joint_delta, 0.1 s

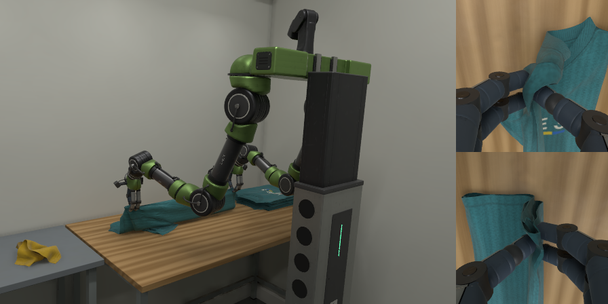R joints 7 15 97 10 -69 166, 634 -266 927, 8 1 -100, -99 -12 -8, 0, tips 0 -4 145, 12 12 146, -12 12 146. L joints 17 16 97 18 -71 157, 623 343 931, 8 -1 -100, 99 -12 9, 0, tips 0 7 145, 12 -10 147, -12 -10 146. Torso joints 660. Base. Camera -807 1124 1449, 72 -67 -16, -67 -74 5

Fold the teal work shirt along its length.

R499497471498526494500t500531479i500475487m500475488 L499497469500527491499t500469479i500526486m500524488
